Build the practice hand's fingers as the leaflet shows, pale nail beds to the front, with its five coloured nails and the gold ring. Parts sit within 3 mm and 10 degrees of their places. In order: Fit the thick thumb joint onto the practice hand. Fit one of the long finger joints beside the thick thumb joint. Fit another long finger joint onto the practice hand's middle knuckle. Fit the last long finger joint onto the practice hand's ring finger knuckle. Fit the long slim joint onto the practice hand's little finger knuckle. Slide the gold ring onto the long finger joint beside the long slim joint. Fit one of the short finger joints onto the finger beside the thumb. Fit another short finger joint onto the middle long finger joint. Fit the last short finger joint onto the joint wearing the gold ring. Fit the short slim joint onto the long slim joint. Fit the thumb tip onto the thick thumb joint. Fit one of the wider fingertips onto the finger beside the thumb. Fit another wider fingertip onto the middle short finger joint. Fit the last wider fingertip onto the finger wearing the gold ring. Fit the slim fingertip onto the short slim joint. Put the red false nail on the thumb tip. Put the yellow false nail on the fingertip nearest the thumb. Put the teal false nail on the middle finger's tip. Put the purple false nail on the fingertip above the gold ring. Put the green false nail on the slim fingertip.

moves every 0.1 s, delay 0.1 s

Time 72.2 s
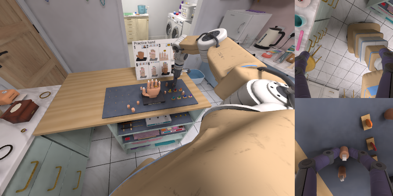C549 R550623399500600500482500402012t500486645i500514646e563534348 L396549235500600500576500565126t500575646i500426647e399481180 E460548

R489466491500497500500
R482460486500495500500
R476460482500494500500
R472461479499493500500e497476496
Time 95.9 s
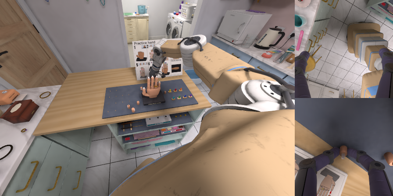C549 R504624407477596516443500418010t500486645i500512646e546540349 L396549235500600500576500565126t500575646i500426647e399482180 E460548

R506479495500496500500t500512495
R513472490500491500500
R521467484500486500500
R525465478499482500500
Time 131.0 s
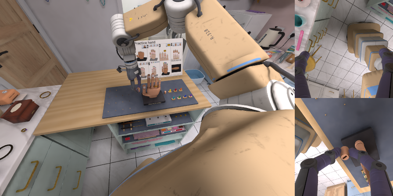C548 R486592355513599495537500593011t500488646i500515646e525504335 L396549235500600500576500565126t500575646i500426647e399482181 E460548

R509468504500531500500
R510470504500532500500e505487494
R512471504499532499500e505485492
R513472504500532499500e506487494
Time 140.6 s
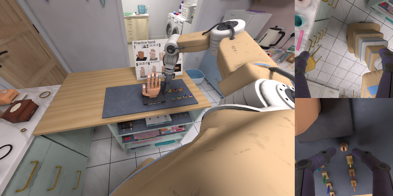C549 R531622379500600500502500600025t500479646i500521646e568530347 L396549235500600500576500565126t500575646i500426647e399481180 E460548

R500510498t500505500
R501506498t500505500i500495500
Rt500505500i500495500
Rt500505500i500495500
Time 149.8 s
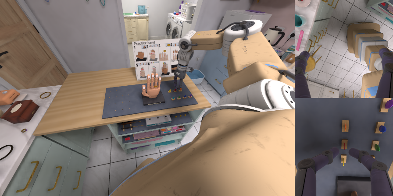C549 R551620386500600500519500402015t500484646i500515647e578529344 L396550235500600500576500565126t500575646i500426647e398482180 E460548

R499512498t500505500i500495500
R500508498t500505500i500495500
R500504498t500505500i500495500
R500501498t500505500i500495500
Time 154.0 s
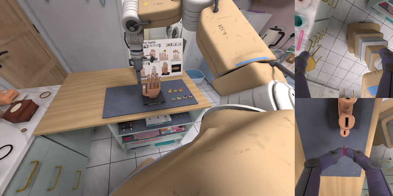C549 R487588363500600500519500402000t500494645i500507646e535506340 L396549235500600500576500565126t500575646i500426647e399482180 E460548

R515500501
R517500501
R516500501
R510500501
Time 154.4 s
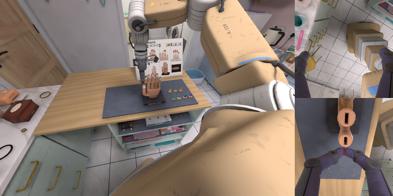C549 R493589364500600500518500402000t500494645i500507646e541506341 L396549235500600500576500565126t500575646i500426647e399482180 E460548

R504499500500500499500
hold
hold
R501499498
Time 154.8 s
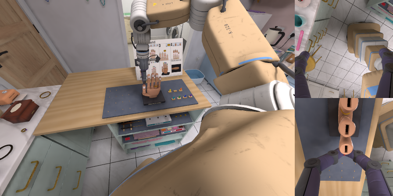C549 R494589364500600500518500402000t500494645i500507646e541506341 L396549235500600500576500565126t500575646i500426647e399482180 E460548

hold
R501500498
R501502498
R501504498
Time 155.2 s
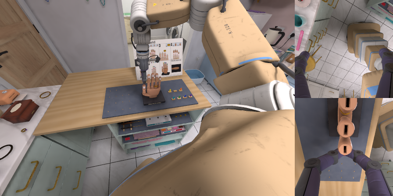C549 R494590364500600500519500402000t500494645i500507646e541507341 L396549235500600500576500565126t500575646i500426647e399482180 E460548

R501504499
R501505499
R501505499
R501505499
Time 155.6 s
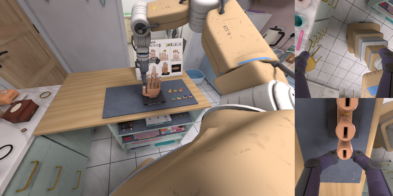C549 R494592364500600500518500402000t500494645i500507646e541508342 L396549235500600500576500565126t500575646i500426647e399482180 E460548

R501503499
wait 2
Rt500506497i500490496
Rt500501500i500499500
Rt500498500i500502500
Rt500496500i500504500
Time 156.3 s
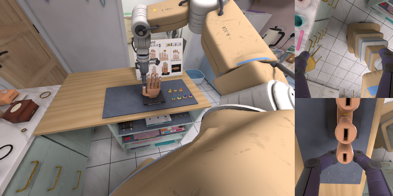C549 R494593364500600500518500402000t500492646i500508646e541508342 L396549235500600500576500565126t500575646i500426647e399482180 E460548

Rt500490500i500509500
Rt500490500i500510500
Ri500506500
Ri500503500
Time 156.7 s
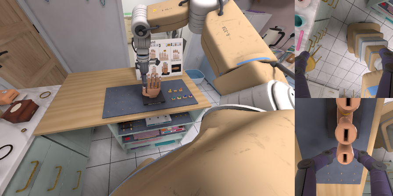C549 R494593364500600500518500402019t500482646i500517646e541509342 L396549235500600500576500565126t500575646i500426647e399482180 E460548

hold
R500498499
R500493499
R501485498
R502474499500500501500
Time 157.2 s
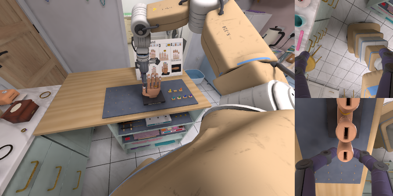C549 R494591364500600500518500402020t500481645i500518646e542507342 L396549235500600500576500565126t500575646i500426647e399481180 E460548

R504463500e502479489
R508457502500500502500e503473486
R514459504e506476486
R520467506499500501500e509482489
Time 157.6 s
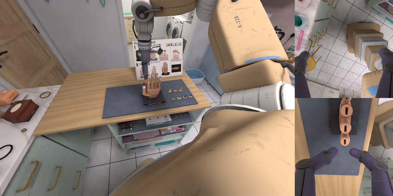C548 R497575365498600500518500402020t500481645i500518646e545498337 L396549235500600500576500565126t500575646i500426647e399482181 E460548

R524477508499500501500e511486491
R527487510500500501500e515492495
R532496511500500501500e520499500
R536504513500500502500
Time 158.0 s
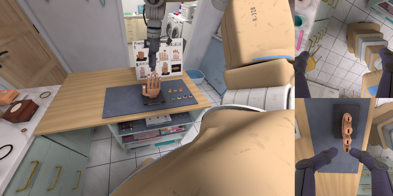C549 R508569369496600499518500402020t500481645i500518646e553494335 L396549235500600500576500565126t500575646i500426647e399482181 E460548

R540514515500500502500
R542523516500500502500
R541529515
R537534513500500502500
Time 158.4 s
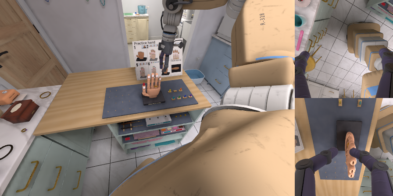C549 R524578376493600498519500402020t500481645i500518646e566500337 L396549235500600500576500565126t500575646i500426647e399482180 E460548

R535538512500501502500
R531540511500501502500e522533509
R528543509500500502500e519537509
R524546507500500502500e517540508
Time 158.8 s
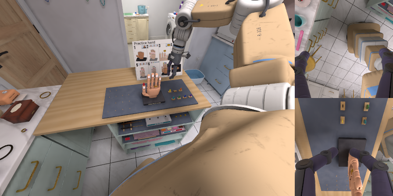C549 R537595382489599497518499402020t500481645i500518646e576514341 L396549235500600500576500565126t500575646i500426647e399482180 E460548

R519546506500500502500e513538506
R513542504501500502500e507533505
R507534501e504524503
R503522499501500501500e501516502
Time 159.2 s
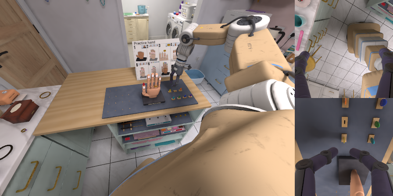C549 R543614384487599497518499402020t500481645i500518646e580527342 L396549235500600500576500565126t500575646i500426647e399482180 E460548

R501509499
hold
hold
hold
hold
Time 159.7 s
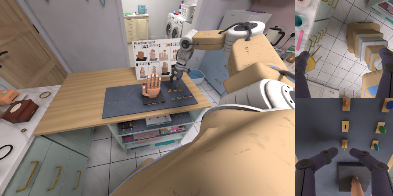C549 R543616384486599497518500402020t500481645i500518646e580529343 L396549235500600500576500565126t500575646i500426647e399481180 E460548

hold
R499497498
R498497498
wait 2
R500498498
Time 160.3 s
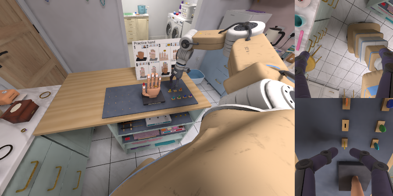C549 R542616384486599497518500402020t500481645i500518646e580529343 L396549235500600500576500565126t500575646i500426647e399481180 E460548

R500499498t500503500i500496500
R498504498500499500500
R496511497500498500500t500504500i500496500e496508503
R496514497500498500500t500504500i500496500e496511504
R497514497i500496500e496508503
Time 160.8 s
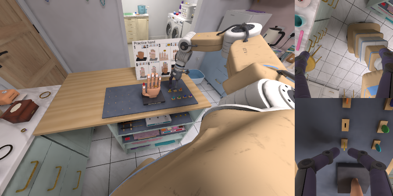C549 R541621383487599497520499402011t500486645i500514646e579532344 L396549235500600500576500565126t500575646i500426647e399482180 E460548

R498510498t500504500i500496500e495505502
R499505498i500496500
R499500499t500504500i500495500
R500499498t500504500i500495500
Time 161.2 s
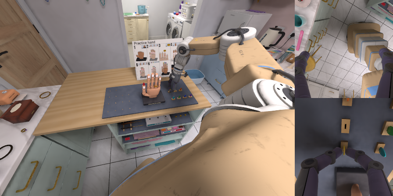C549 R541624383487599497520499402002t500490645i500509646e578533344 L396549235500600500576500565126t500575646i500426647e399482180 E460548

Rt500504501i500495500
Rt500501500i500497499
R500494499t500505497i500490495
R500489499t500510494i500483491
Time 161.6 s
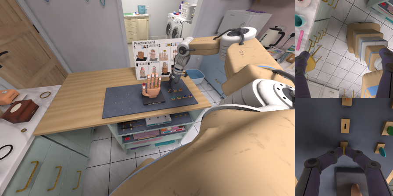C549 R541623383487599497520500402000t500492646i500507647e578533344 L396549235500600500576500565126t500575646i500426647e399482181 E460548

R497479500t500512494i500482490
R494470500i500482491
R485459502
R478453503e479476504
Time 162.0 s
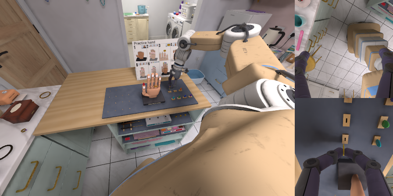C549 R538612384486599497520500402000t500492645i500506646e578529344 L396549235500600500576500565126t500575646i500426647e399482180 E460548

R471451502e473473504
R468452500e471472502
R466455496e468470500
R466456492500501500500e469468497
